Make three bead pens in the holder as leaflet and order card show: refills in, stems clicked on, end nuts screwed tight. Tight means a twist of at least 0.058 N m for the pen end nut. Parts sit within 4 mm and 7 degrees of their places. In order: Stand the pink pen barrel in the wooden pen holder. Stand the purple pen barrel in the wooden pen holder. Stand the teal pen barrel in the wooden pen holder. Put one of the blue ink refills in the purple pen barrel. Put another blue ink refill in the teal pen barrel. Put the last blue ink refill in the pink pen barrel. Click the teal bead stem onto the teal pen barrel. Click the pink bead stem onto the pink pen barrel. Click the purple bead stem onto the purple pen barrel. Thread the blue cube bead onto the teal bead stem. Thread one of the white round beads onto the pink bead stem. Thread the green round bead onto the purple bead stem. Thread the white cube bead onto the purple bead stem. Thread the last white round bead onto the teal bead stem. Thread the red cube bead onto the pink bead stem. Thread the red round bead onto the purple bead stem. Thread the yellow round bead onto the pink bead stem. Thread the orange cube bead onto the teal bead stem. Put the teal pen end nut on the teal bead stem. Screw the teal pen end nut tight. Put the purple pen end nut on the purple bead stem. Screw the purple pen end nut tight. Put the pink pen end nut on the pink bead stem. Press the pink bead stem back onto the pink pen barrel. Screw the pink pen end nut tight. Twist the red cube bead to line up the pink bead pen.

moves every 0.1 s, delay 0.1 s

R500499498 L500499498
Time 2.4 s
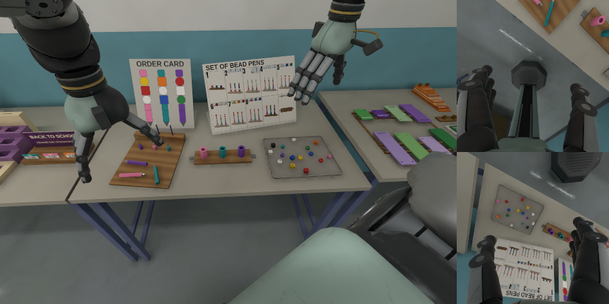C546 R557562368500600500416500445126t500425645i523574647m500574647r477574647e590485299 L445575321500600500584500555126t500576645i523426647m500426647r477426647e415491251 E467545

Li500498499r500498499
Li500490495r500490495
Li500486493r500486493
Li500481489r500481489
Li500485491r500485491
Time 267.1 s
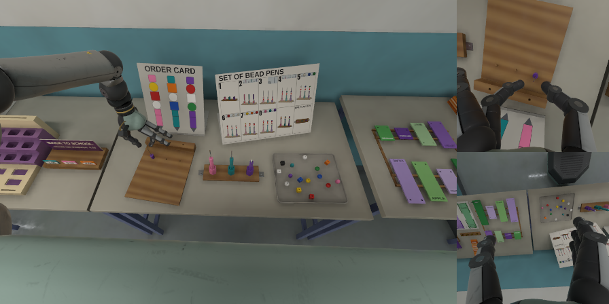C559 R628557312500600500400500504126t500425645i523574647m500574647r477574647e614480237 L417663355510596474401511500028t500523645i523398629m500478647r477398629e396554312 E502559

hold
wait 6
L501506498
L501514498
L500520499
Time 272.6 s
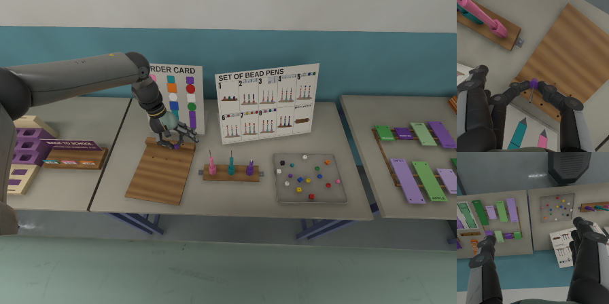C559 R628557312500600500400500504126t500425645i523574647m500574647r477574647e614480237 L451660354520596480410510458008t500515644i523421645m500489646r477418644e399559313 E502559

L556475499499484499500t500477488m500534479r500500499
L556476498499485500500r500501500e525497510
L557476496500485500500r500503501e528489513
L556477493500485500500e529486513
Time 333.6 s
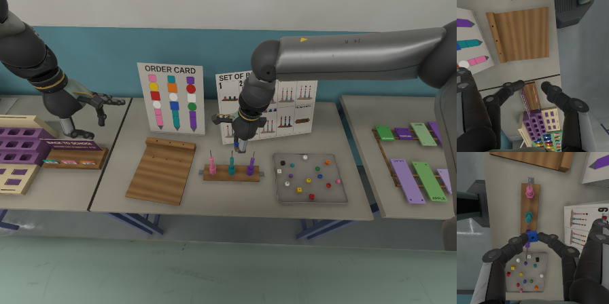C559 R506636340483598504488494599012t500484645i523597634m500514646r477597634e586543317 L409607332500600500467500406027t500523644i523400631m500478646r477398629e367524274 E502559

hold
hold
R497501496
R492502493500501501500
R491502493
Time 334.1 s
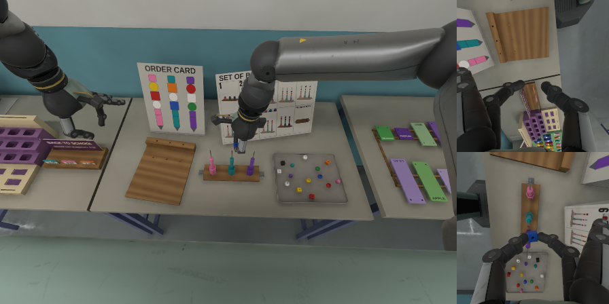C559 R505636339483598504489494599012t500484645i523597634m500514646r477597634e586543317 L409607332500600500467500406027t500523644i523400631m500478646r477398629e367524274 E502559

R494502495
R498503496
R501504498
R503506499
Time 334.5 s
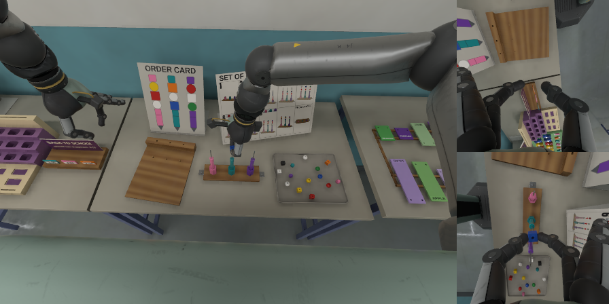C559 R502637337482598504489494599012t500484645i523597634m500514646r477597634e585545317 L409607332500600500467500406027t500523644i523400631m500478646r477398629e367524274 E502559

R503508499
R502511499
R501513499
R500514499
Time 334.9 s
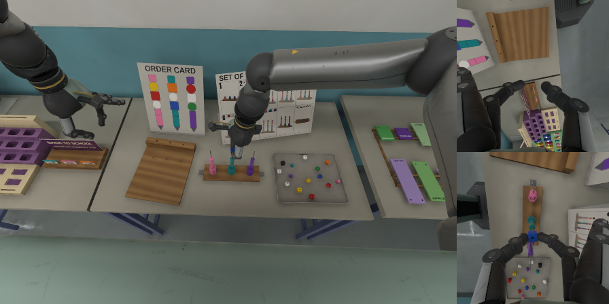C559 R503642338482598504489494599012t500484645i523597634m500514646r477597634e584547317 L409607332500600500467500406027t500523644i523400631m500478646r477398629e367524275 E502559

R500513499e496506501
R501511499
R502511499
R501509499
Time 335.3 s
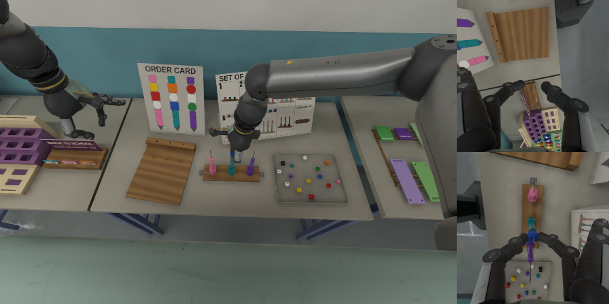C559 R502648338482598504489494599012t500484645i523597634m500514646r477597634e583551318 L409608332500600500467500406027t500523644i523400631m500478646r477398629e367524274 E502559

R501507499
R501506499
R501505499
hold
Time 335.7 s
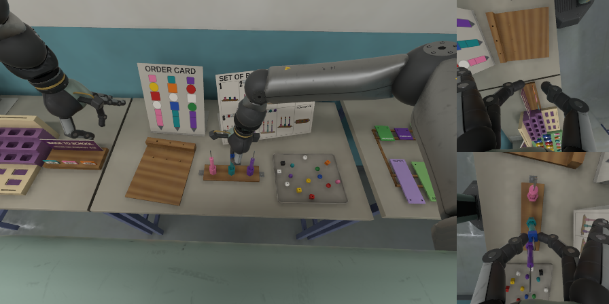C559 R502652338482598504490494599012t500484645i523597634m500514646r477597634e583553318 L409608332500600500467500406027t500523644i523400631m500478646r477398629e367524274 E502559

R501500499
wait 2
Rt500501499m500497499
Rt500499500m500499500
Rm500501500
hold
Rt500499500m500502500
Rt500498500
Rt500494500m500505500
Rt500493500i500503497m500506500r500503497
